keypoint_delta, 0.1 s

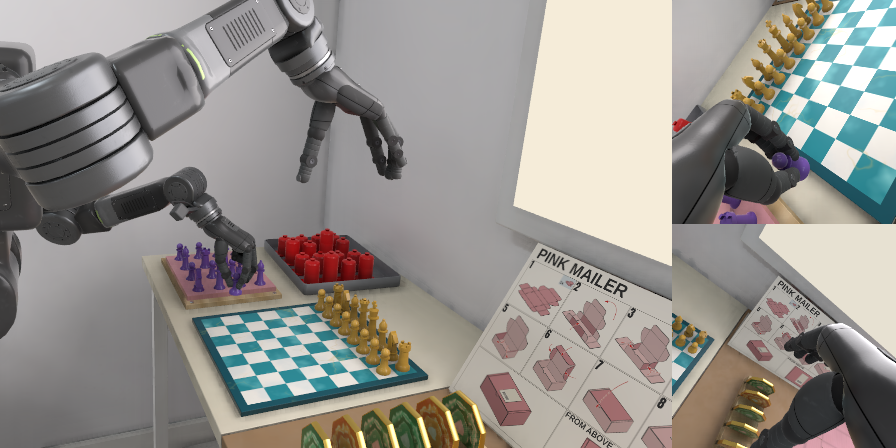R 25 154 770, 4 100 2, 91 -5 42, 96, tips 15 -12 123, 21 106 124, 4 106 125, -13 107 122, -28 104 102. L -175 486 1172, 4 100 -1, -100 4 8, 4, tips 15 -37 124, 23 -56 126, 6 -54 125, -10 -42 56, -22 -42 51. Base. Camera 565, 2 28 96, 100 -7 0

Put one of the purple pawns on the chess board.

R500500500t500500500 L499517469504499499495500500t501483494i498510496m500508496r500500500l501501501 B500500500
